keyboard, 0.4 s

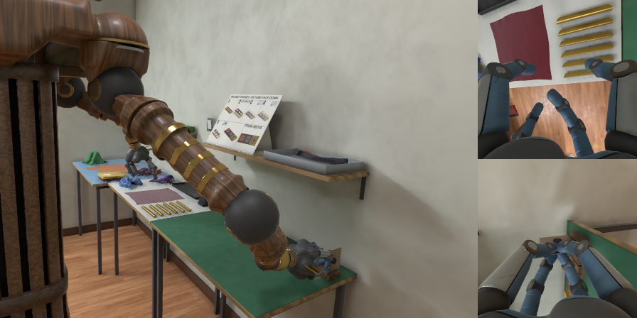R 341 546 1082, 81 26 52, -54 68 49, 4, tips 0 -12 178, 11 -1 178, -1 11 179, -12 1 178. L -517 431 1757, 12 94 32, 94 0 -34, 123, tips 0 83 179, 70 0 179, 0 -60 179, 13 0 156. Base. Camera 627, 1 17 98, 100 -5 0

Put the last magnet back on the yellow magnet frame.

R> a35 r24 w40 k8 q3 l2 x4
